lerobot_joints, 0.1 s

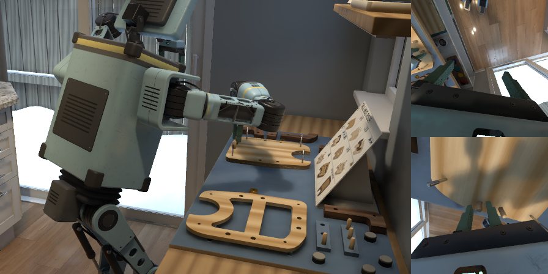R joints 99 35 -80 98 -100 94 91, 503 -159 59, 0 0 -100, -49 -87 0, 30. L joints 147 38 -95 108 122 -97 71, 404 154 313, 0 0 -100, 0 100 0, 110. Torso joints 450. Base. Camera -834 -1192 638, 70 63 -33, 68 -73 5
{"right_j1.pos": 98.8, "right_j2.pos": 34.7, "right_j3.pos": -79.7, "right_j4.pos": 98.0, "right_j5.pos": -99.6, "right_j6.pos": 94.3, "right_j7.pos": 91.4, "right_grip.pos": 27, "left_j1.pos": 146.6, "left_j2.pos": 37.8, "left_j3.pos": -95.0, "left_j4.pos": 107.9, "left_j5.pos": 121.6, "left_j6.pos": -97.2, "left_j7.pos": 71.1, "left_grip.pos": 100, "t1.pos": 449.6, "forward.pos": 0.0, "left.pos": 0.0, "turn_left.pos": 0.0}

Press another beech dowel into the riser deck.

{"right_j1.pos": 100.3, "right_j2.pos": 34.8, "right_j3.pos": -78.7, "right_j4.pos": 98.6, "right_j5.pos": -98.1, "right_j6.pos": 96.1, "right_j7.pos": 91.8, "right_grip.pos": 27, "left_j1.pos": 146.6, "left_j2.pos": 37.8, "left_j3.pos": -95.0, "left_j4.pos": 108.0, "left_j5.pos": 121.6, "left_j6.pos": -97.2, "left_j7.pos": 71.1, "left_grip.pos": 100, "t1.pos": 449.6, "forward.pos": 0.2, "left.pos": -0.1, "turn_left.pos": 0.0}
